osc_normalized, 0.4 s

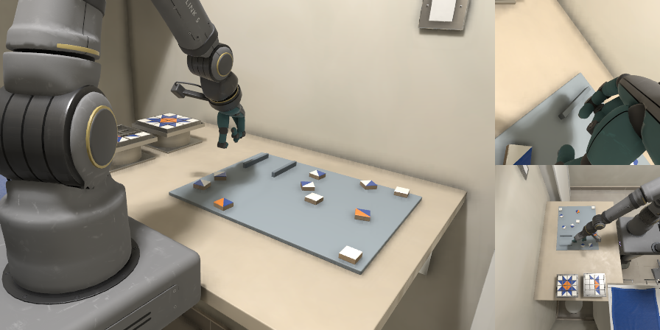R 481 116 77, -1 1 -100, 98 19 -1, 21, tips 13 16 91, 14 62 91, 5 36 62. Base. Camera -130 -400 346, 74 57 -36, 62 -78 3

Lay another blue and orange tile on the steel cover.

[0.082, -0.558, -0.027, -0.004, -0.016, 0.090, 0.47, 0.000, 0.000, 0.000, 0.000, 0.000, 0.000, 0.000, 0.000, 0.000, 0.000, 0.000, 0.000]
